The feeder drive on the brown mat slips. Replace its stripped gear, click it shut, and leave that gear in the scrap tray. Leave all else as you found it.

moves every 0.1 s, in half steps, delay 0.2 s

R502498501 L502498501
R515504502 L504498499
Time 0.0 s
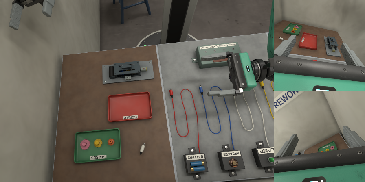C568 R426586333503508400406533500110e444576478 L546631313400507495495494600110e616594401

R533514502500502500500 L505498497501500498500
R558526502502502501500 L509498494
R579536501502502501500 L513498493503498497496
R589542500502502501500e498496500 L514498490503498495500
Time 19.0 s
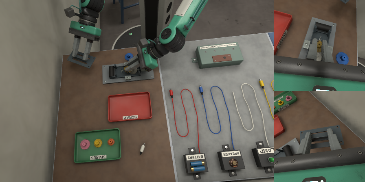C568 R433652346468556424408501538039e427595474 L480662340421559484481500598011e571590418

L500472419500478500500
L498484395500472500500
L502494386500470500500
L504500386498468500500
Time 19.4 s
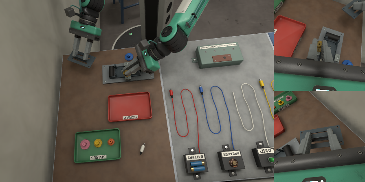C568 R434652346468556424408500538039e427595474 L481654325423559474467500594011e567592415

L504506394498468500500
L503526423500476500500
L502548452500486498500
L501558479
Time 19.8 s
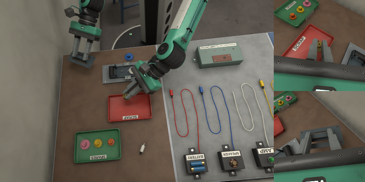C568 R434652346468556424408501538039e427595474 L481657303430558458448500586011e557594405

L501552496
L502538501500500500500
L500522502
hold
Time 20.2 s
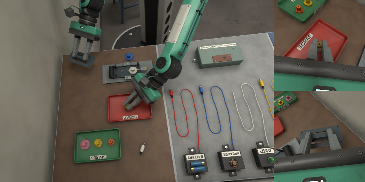C568 R434652346468556424408500538039e427595474 L481668300432558456446500584011e554595400

L499500502
hold
hold
L500500502500500500510
L500500502500500500508
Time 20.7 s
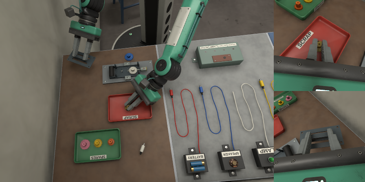C568 R434652346468556424408500538039e427595474 L481669300432559456446500584011e553595399

hold
hold
L500486502
L502468501e514498507
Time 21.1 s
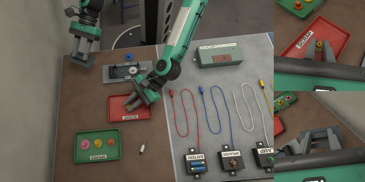C568 R434652346468556424408500538039e427595474 L481669300432559456446500584019e553595399

L496454491500498500500
L481450474500494500503
L461460452500488500506
L446480435500482500500
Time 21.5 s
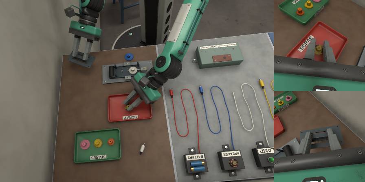C568 R434652346468556424408500538039e427595474 L480661297433559455445500583019e553595400

L438494425500480500504
L435498424500480500500
L440496424498480500504
L443496430500480500500
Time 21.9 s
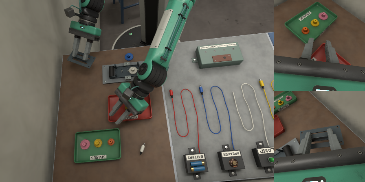C568 R433652346468556424408501538039e427595474 L467659281439559447434500575029e536594391

L452498442500482500500
L464498457500488500500
L480498476500492498500
L492496492
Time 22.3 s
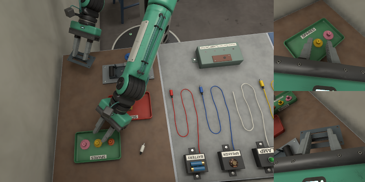C568 R433652346468556424408501538039e427595474 L457659268446558439425500567033e521590380

hold
hold
hold
hold
